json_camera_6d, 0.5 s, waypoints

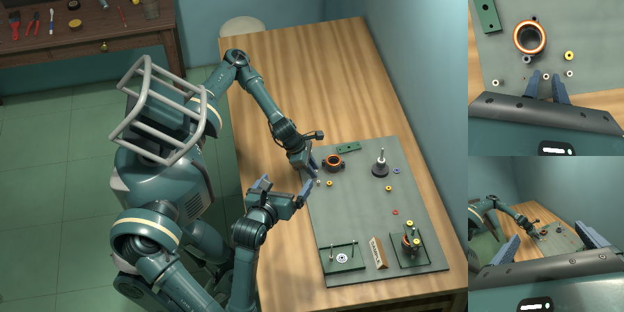R 129 64 1536, 45 -51 73, 87 9 -48, 110. L 265 48 2062, 52 62 59, -21 76 -62, 25. Base. Camera 1635, -10 -66 -75
{"right": {"position": [0.129, 0.064, 1.536], "rotation": [-0.176, -0.854, -0.490, 0.874, 0.094, -0.478], "gripper": 0.110}, "left": {"position": [0.265, 0.048, 2.062], "rotation": [0.828, -0.199, -0.524, -0.209, 0.758, -0.618], "gripper": 0.025}, "base": [0.000, 0.000, 0.000]}

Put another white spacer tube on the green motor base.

{"right": {"position": [0.128, 0.064, 1.536], "rotation": [-0.176, -0.853, -0.490, 0.874, 0.094, -0.478], "gripper": 0.110}, "left": {"position": [0.265, 0.051, 2.065], "rotation": [0.831, -0.188, -0.524, -0.218, 0.756, -0.617], "gripper": 0.007}, "base": [0.000, 0.000, 0.000]}
